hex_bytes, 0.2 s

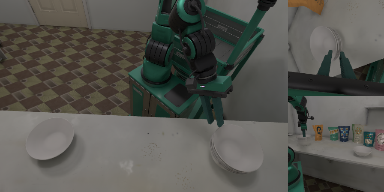R 274 480 278, 40 82 -41, -57 57 59, 24. Camera 626, 4 79 62, 100 -5 0

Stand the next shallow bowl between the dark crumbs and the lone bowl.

804808866800800800CF8
